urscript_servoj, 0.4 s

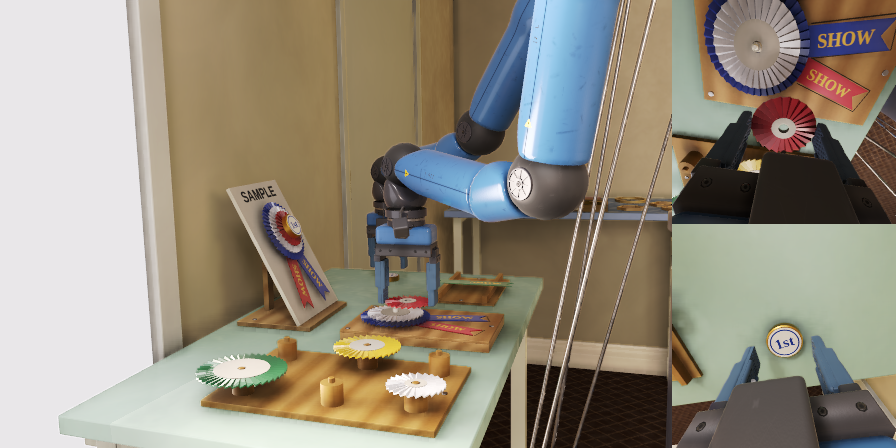R joints 40 29 52 0 -80 -124, 473 -545 44, 0 0 -100, 99 -11 0, 66. L joints -46 3 95 0 -99 -50, 342 -55 85, 0 1 -100, -99 11 0, 77. Torso joints 845. Base. Camera 143 1074 375, 27 -95 -14, -96 -27 -4
servoj([0.6995, 0.4978, 0.9023, 0.0018, -1.3997, -2.1629]) # right
rq_move(76) # right
servoj([-0.8060, 0.0581, 1.6594, -0.0052, -1.7249, -0.8737]) # left
rq_move(47) # left
set_torso([0.845])
set_base([0.000, 0.000, 0.0000])

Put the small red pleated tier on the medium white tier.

servoj([0.6993, 0.4943, 0.9099, 0.0022, -1.4035, -2.1627]) # right
servoj([-0.8659, 0.2903, 1.3243, -0.0018, -1.6148, -0.8132]) # left
rq_move(57) # left
set_base([0.000, 0.000, -0.0002])
